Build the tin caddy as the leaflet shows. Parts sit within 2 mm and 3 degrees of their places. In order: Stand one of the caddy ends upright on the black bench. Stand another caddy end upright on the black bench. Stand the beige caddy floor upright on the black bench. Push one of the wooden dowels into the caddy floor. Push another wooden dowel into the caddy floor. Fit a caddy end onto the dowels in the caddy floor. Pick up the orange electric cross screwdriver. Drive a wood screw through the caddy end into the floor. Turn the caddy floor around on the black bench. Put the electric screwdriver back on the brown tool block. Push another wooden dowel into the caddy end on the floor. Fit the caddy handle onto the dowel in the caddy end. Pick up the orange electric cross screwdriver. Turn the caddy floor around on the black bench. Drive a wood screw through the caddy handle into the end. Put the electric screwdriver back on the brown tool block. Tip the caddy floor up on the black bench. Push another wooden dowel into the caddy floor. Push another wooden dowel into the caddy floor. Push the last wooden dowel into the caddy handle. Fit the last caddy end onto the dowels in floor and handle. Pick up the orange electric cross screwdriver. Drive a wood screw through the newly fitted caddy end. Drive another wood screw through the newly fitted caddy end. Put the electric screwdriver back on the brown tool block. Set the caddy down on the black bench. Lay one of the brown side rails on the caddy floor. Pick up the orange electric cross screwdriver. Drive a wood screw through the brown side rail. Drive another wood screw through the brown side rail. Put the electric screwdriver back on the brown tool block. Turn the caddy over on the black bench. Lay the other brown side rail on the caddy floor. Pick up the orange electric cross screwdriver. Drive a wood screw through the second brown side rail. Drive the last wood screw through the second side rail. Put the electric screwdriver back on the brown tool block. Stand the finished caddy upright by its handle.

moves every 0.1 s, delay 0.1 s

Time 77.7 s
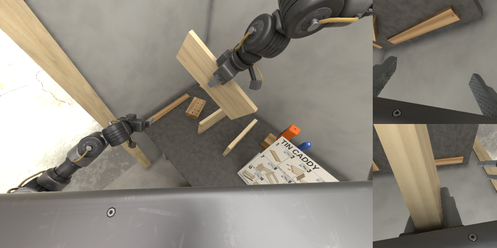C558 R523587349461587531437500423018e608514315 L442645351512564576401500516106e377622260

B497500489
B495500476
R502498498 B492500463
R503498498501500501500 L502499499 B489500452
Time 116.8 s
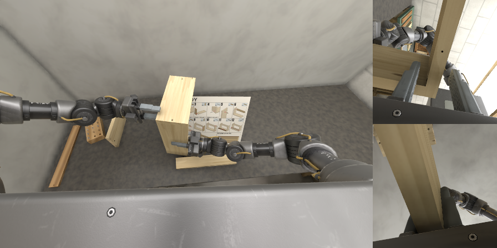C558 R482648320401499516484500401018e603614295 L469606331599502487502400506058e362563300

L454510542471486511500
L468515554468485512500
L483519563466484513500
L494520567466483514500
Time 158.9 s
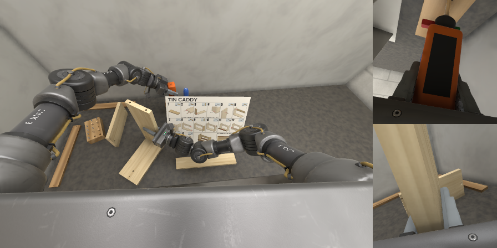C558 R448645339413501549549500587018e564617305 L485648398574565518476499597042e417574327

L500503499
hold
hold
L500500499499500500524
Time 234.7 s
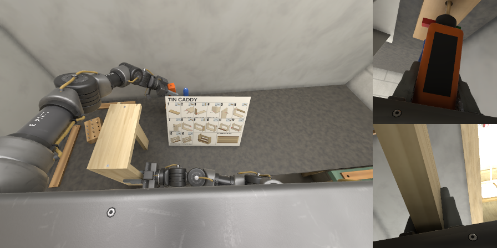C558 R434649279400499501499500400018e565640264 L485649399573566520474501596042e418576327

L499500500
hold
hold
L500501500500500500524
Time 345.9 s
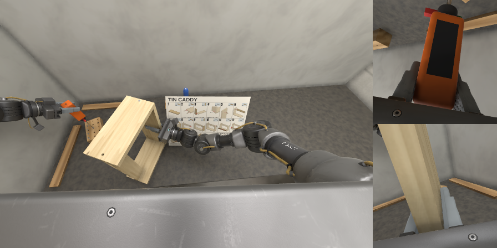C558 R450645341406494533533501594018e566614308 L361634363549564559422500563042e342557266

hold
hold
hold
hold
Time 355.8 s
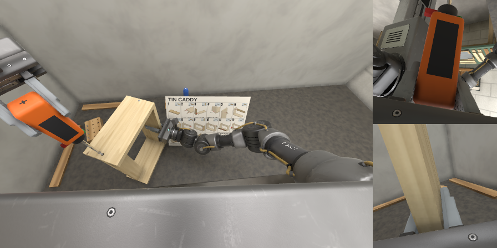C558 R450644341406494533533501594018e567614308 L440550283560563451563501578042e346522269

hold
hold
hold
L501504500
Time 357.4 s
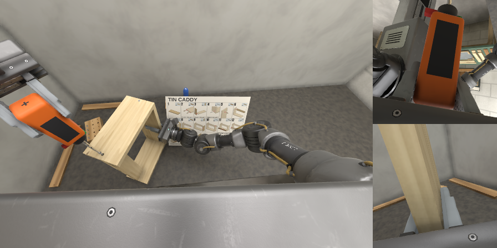C558 R450644341406494533533501594018e567614308 L440551283560563451563501578042e346523269

hold
L501506500
L501507500
hold
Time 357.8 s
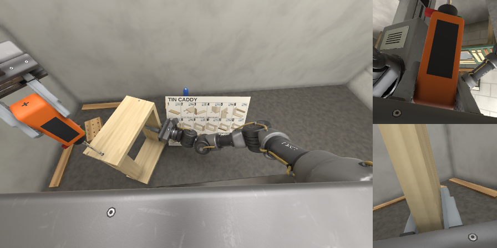C558 R450644341406494533533501594018e567614308 L440551283560563451563500578042e346523269

hold
L500507501
hold
L500507500
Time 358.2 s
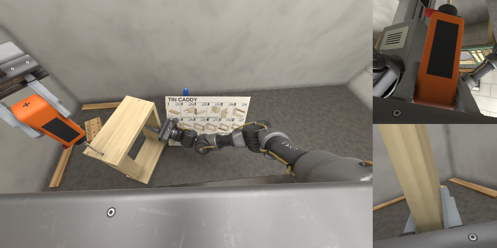C558 R450644341406494533533501594018e567614308 L439552283560563451563501578042e346523269

hold
L501507500
hold
L500507500
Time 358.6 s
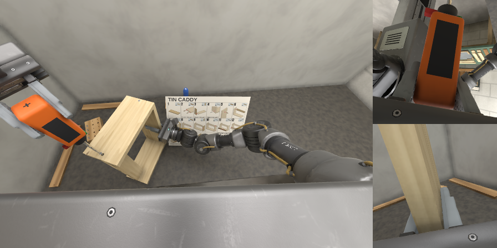C558 R450644341406494533533501594018e567614308 L440552283560563451562501578042e346523269

L500507500
L500508500
hold
hold
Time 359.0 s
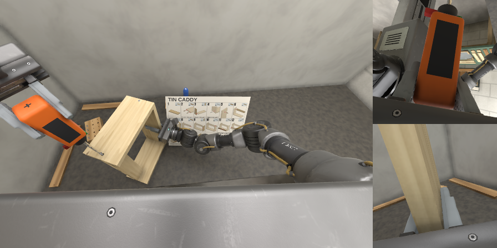C558 R450644341406494533533501594018e566614308 L439552283560563451562500578042e346523269

L501508500
hold
L500508500
L500508500
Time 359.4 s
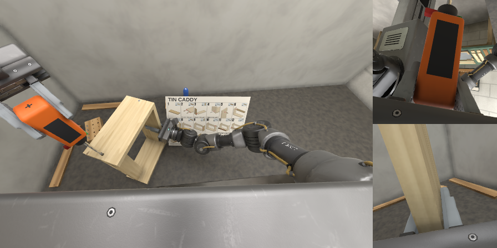C558 R450644341406494533533501594018e566614308 L440553283560563452562501578042e346523269

hold
L501508500
hold
L500508500
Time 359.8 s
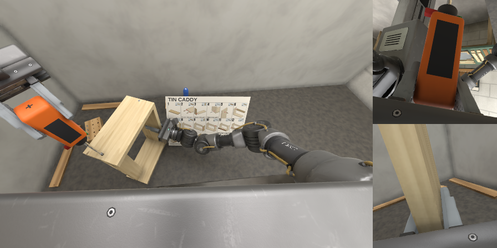C558 R450644341406494533533501594018e566614308 L440553283560563452562501578042e346524269

L500508500
L500508500
L501509500
hold
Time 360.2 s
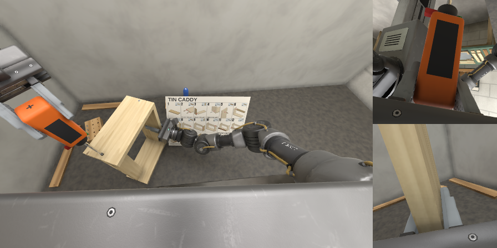C558 R450644341406494533533501594018e566614308 L439553283561563452562501578042e346524269

hold
L500509500
L500509500
hold
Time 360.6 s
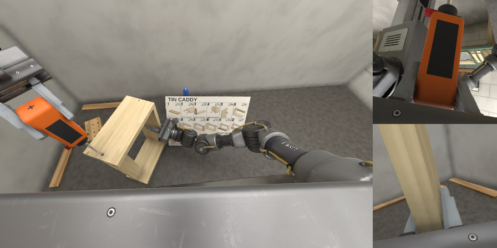C558 R450644341406494533533501594018e566614308 L439553283561563452562501578042e346524269

hold
L501509500
hold
hold
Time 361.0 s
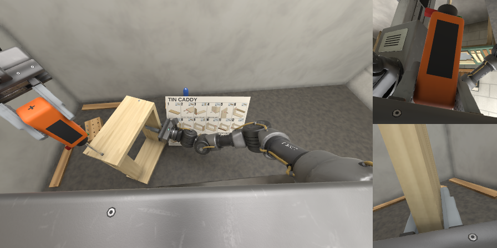C558 R450644341406494533533501594018e566614308 L439554283561563452562501578042e346524269

hold
hold
hold
hold
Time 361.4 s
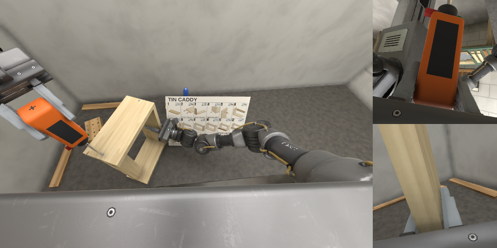C558 R450644341406494533533501594018e566614308 L440554283560563452562501578042e346524269

hold
L500508500
hold
L500509500e501498500
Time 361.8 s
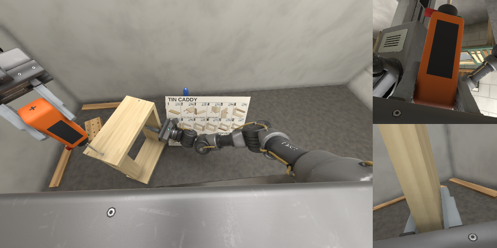C558 R450644341406494533533501594018e566614308 L439554283561563452562501578042e346524269

hold
hold
L501510500
hold
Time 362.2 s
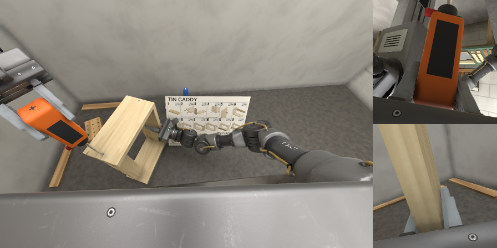C558 R450644341406494533533501594018e566614308 L439554283561563452562501578042e346523269

L500510500
L500510500
L500511500
hold
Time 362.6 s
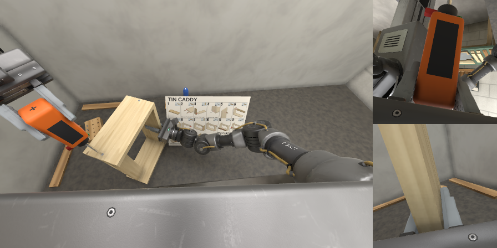C558 R450644341406494533533501594018e566614308 L439554283561563452562501579042e345523269

L501511500
hold
L501512499
hold
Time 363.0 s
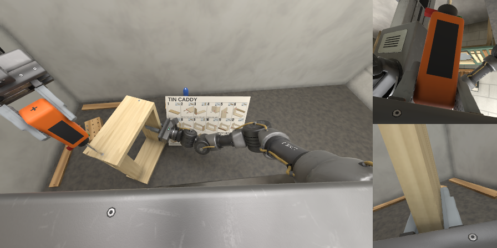C558 R450644341406494533533501594018e566614308 L439555283561563452562501579042e346523269

L500512500
L500512500
hold
hold
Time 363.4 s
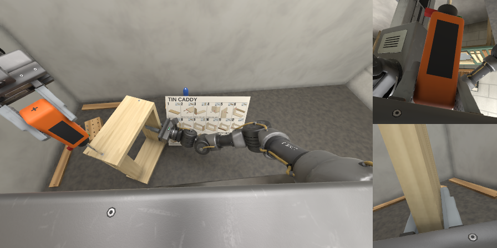C558 R450644341406494533533501594018e566614308 L439555283561563452562501579042e345524269

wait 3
L501507499
L501501500
L501492501
L503482507501500500500
L510479524501495500500
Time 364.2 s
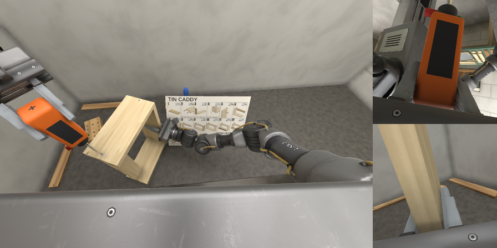C558 R450644341406494533533501594018e567614308 L440552284560563451563500578042e347522269

L517482541500490500500
L522489556500487500500e518482528
L524493565500485500500e521483531
L525496567500485500500e523486533
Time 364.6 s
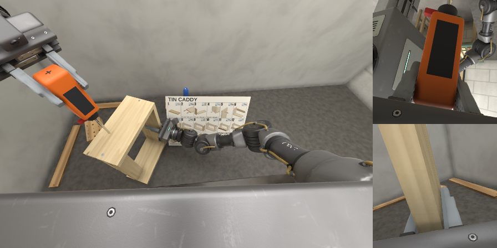C558 R450644341406494533533501594018e567614307 L448547303567564461550501587042e354515279

L525497567500484500500e524490533
L525498568501484500500e526491533
L524500567501484500500e526493532
L523508564500485500500e525498531
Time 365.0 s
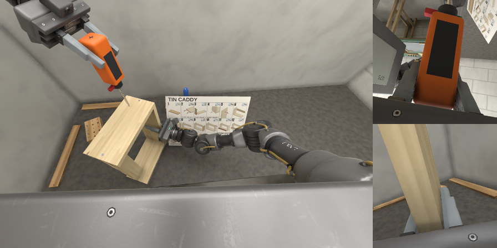C558 R450644341406494533533501594018e567614308 L458546330573564476531500595042e364512293

L522518561500485500500e524504530
L520530556500486500500e521512529
L518539553501487500500e520518528
L517545551501488500500e520522528
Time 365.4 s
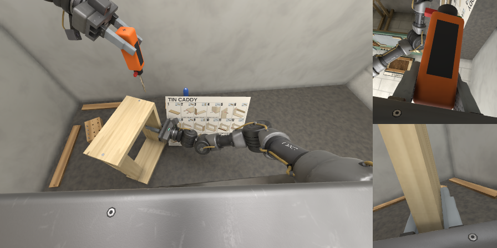C558 R450644341406494533533501594018e567614307 L467556352576564489513500599042e374515305

L517547550500488500500e522524528
L517546548500488500500e522524526
L516548547500489500500
L515551543501490500500
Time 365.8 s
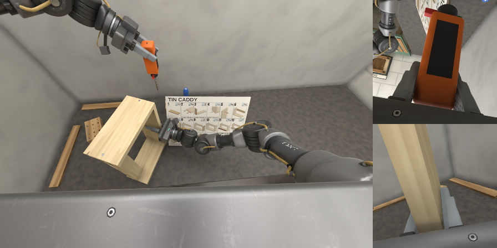C558 R450644341406494533533501594018e567614307 L475575372577564501498501600042e383525316

L513555539501490500500
L512557536500491500500
L511558536500491500500
L511558536500491500500
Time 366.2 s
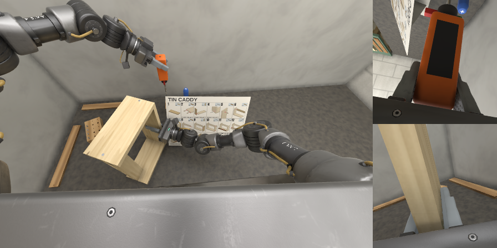C558 R450644341406494533533501594018e567614307 L480597386576564510486501599042e394540324

L511558535501491500500e531537514
L509553527501493500500
L506546519501495500500
L502535510
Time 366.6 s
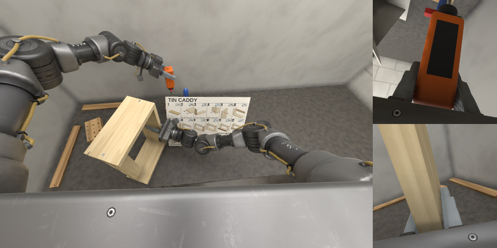C558 R450645341406494533533501594018e567614307 L484620397575564517477500597042e405555328

L500523504
L499511500
hold
hold
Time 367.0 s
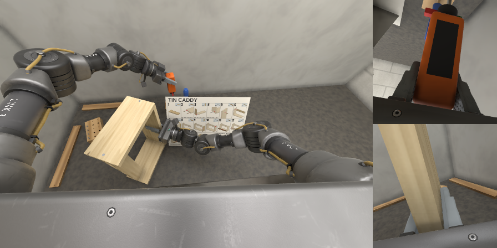C558 R450645341406494533533501594018e567614307 L484626399575564518476500597042e407559329

hold
L499502500499500501500
L500505500
L500509500
L500512500
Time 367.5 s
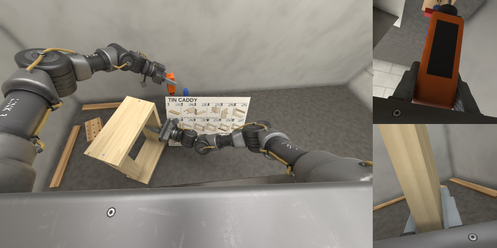C558 R450645341406494533533501594018e567614307 L484627398574564518476500597042e409560329

L500514500
L500514500
L499512500
L499508500
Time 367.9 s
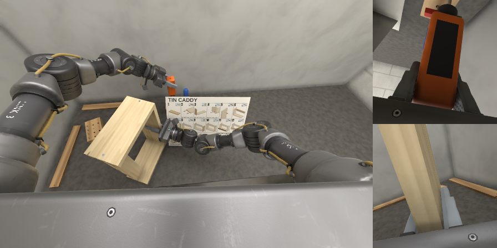C558 R450645341406494533533501594018e567614307 L484633398575564518476500597042e410564329

L500504500
hold
L500500500
hold
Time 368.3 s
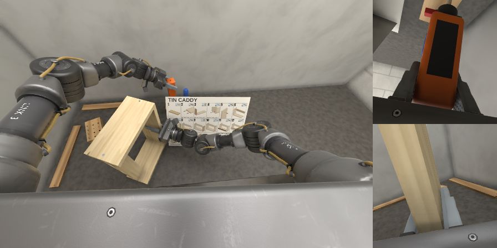C558 R450645341406494533533501594018e567614307 L484635399574564518476500597042e411565329

hold
L499506500
L499513500
L500521500
L500523500
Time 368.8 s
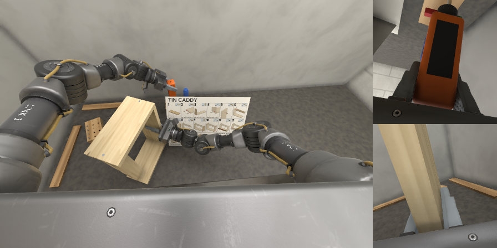C558 R450645341406494533533501594018e567614307 L484639399575564518476500597042e413568328

L500519500
L499512500
L499506500
L499502500
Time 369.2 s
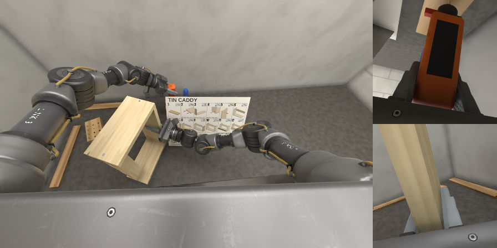C558 R450645341406494533533501594018e567614307 L484645399575564518476500597042e415572328

hold
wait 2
L500501500499500500524
hold
hold
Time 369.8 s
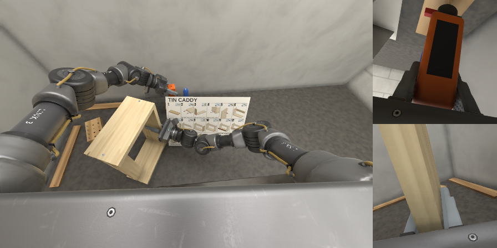C558 R450645341406494533533501594018e567614307 L484645399575564518476501597047e416572328

hold
hold
hold
L494495499
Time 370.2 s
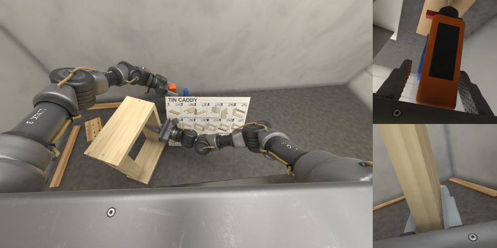C558 R450645341406494533533501594018e567614307 L484645399575564517476501597066e416572328

L483486496
L469475493
L458465490e450469490
L459462490500500500476
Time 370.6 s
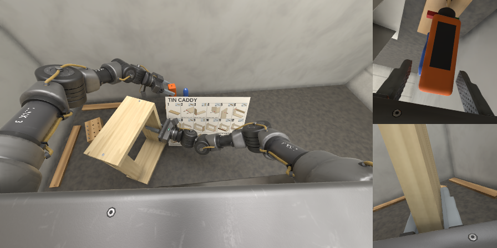C558 R450645341406494533533501594018e567615307 L476639397574564518476501597066e402565326

L468465492
L482475495
hold
hold
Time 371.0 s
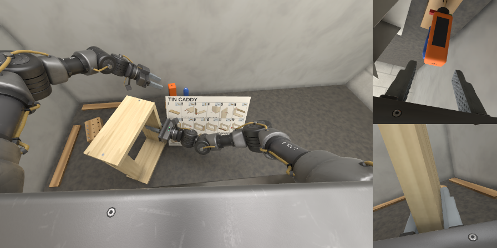C558 R450644341406494533533501594018e567614308 L465626394574564518476501597042e392556324

L500501501
hold
L500500500
hold
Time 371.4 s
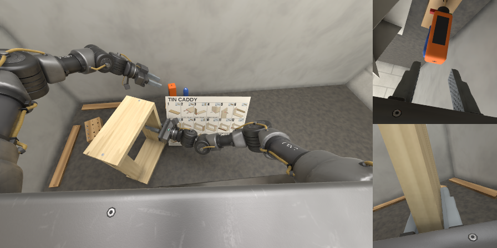C558 R450644341406494533533501594018e567614308 L465625394574565518476501597042e392556323

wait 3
R501501501 L499500500 B500500502
R502501501 L498500500 B500500503
R502501501 L496500500 B500500505
R502501502497500501500 L495500499500499500500 B500500507
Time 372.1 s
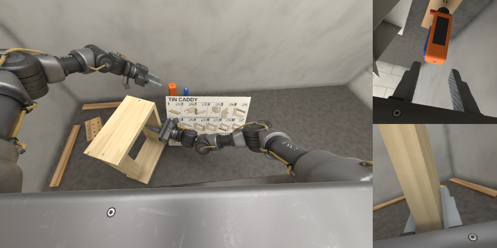C558 R451644341406494533533501594018e567614308 L464625394574564518476501597042e391556323

R503501502496501501500 L494500499 B500500509
R503501502 L494500499500499500500 B500500511
R503501502496501501500 L493501499 B500500512
R505501502496501501500 L493501499500499500500 B500500514
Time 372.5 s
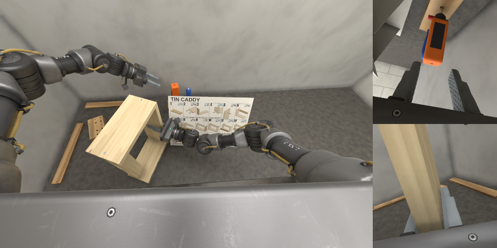C558 R453644342407494535535501594018e569614307 L462625393574565519475501597042e389556322

R508501502496502501500 L495500499 B500500515
R510501503496502501500 L496500499500499500500 B500500516
R512501503497503501500 L497500499 B500500517
R512501503497503501500 L496500499 B500500519
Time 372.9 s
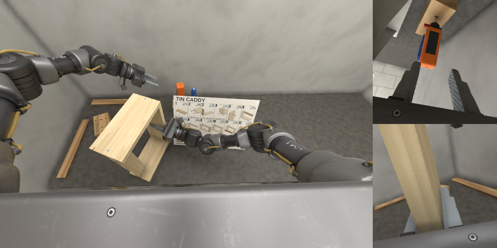C558 R457644344408494538538501592018e572614307 L460625393574565520474501596042e387556320

R512501503497503501500 L495500499 B500500520
R514501504496503501500 L495500499500499499500 B500500520
R516501504496503501500 L496500499 B500500521
R518501504497504501500 L497500500 B500500522
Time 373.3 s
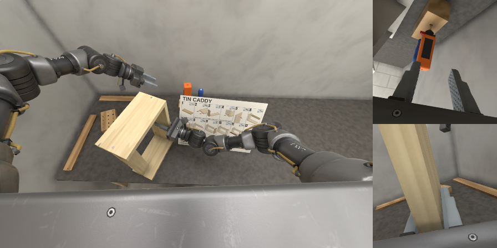C558 R465644346410494544544501590018e578614306 L459625393574564520473501596042e387556320

R518501504497504502500 L498500500 B500500523
R519501504497504502500 L498500500 B500500523
R519501504497504502500 L497501499 B500500524
R520501504497504502500 B500500524
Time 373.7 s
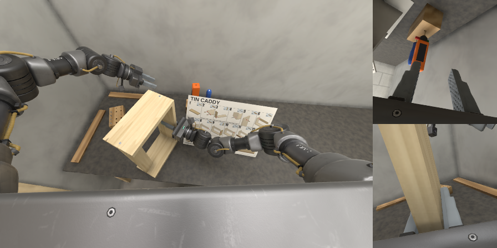C558 R472644348413494549549501587018e583615304 L458625393574564520473501596042e385556319

R520501503497504502500 L498500500500499500500 B500500524
R521501503497504502500 B500500524
R521501503497504502500 B500500524
R520501502497504502500 B500500524
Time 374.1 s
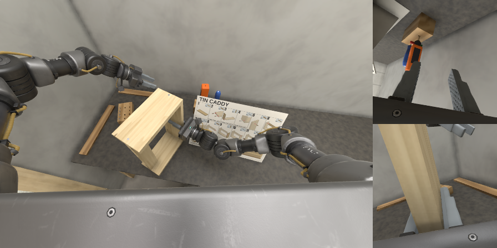C558 R481644349417494555555501583018e590615302 L457625392574564521472501596042e385556319

R521501502497504502500e513498496 B500500524
R520501501497504502500 L500501500 B500500523
R521501501497505502500 B500500522
R521501501497504502500 L501500500 B500500522
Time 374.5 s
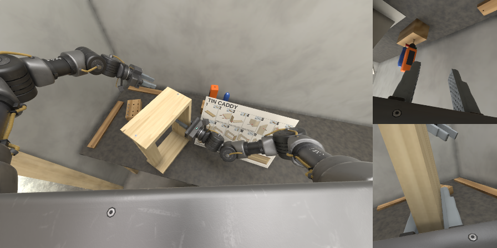C558 R490644350421494561561501579018e596614299 L458625392574564521472501596042e385556319

R521501500497504502500 L502500500500501500500 B500500521
R520501500497504502500 L502500501 B500500520
R520501500497504502500 L503500501 B500500519
R520501500497504502500 L503500501 B500500518
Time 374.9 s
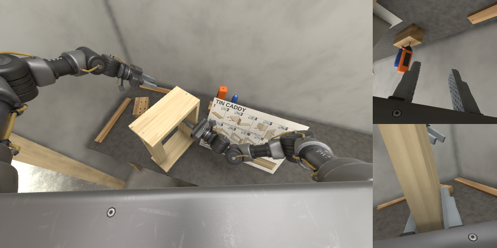C558 R499644350425494566566501575018e601614296 L458625393574564520473501596042e386556320

R520501499497504502500 L504500501 B500500516
R519501499497504502500 L504500501500501501500 B500500515
R519501499497504502500 L505500501 B500500514
R518501499497504502500 L505499501 B500500512
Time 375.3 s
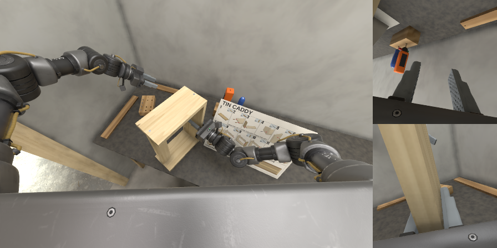C558 R506644350429494570570501572018e606614293 L460625393574565520474501596042e388556321

R516501498498504502500 L505500501500501500500 B500500510
R515501498498503502500 L505500501 B500500509
R514501498498502502500 L505500501 B500500508
R513501499497502501500e506496499 L505500501 B500500506
